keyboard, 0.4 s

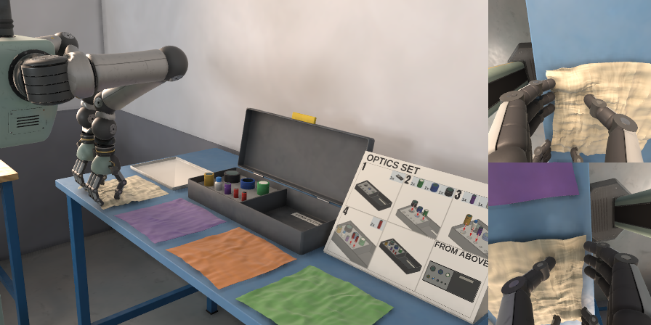R -435 616 1547, -1 100 -1, -80 -1 -60, 44, tips 0 -32 145, 23 31 147, 0 30 147, -23 31 147. L -519 611 1673, 0 100 -1, 80 1 60, 45, tips 0 32 145, 23 -31 146, 0 -31 147, -23 -31 147. Base. Camera 647, 1 30 95, 100 -2 0

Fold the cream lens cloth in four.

R> f12 L> a1 f15 s1
